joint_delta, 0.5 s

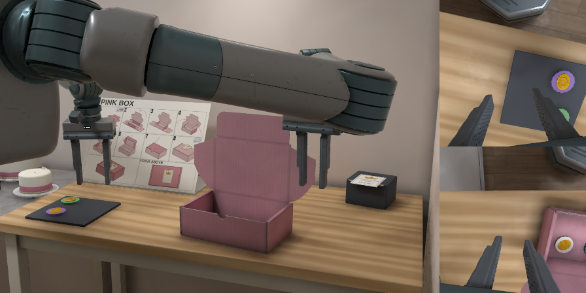R joints 72 48 -74 99 76 -91 35, 637 -300 176, 7 2 -100, -23 97 0, 36. L joints 92 52 -118 133 68 -72 127, 442 264 111, 6 4 -100, -68 74 -1, 64. Torso joints 766. Base. Camera -368 -933 529, 72 66 -23, 67 -74 0

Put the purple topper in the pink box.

R498499499496498502498500 L442666454533393526542500 T502 B500500500
